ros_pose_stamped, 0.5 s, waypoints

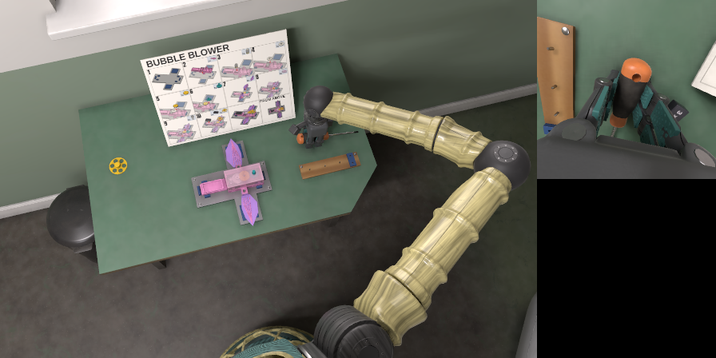R 586 -582 768, 0 0 -100, 89 -45 0, 31. Base. Camera 155 -78 2141, 28 -21 -94, -61 -79 0
pose: {position: {x: 0.5856, y: -0.5818, z: 0.7685}, orientation: {x: 0.853, y: 0.523, z: 0.000, w: 0.003}}
gripper: {position: 0.0307}
base: {forward: 0.0000, left: 0.0000, turn_left: 0.000}

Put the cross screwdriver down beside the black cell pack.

pose: {position: {x: 0.5848, y: -0.5818, z: 0.7689}, orientation: {x: 0.853, y: 0.523, z: 0.000, w: 0.003}}
gripper: {position: 0.0518}
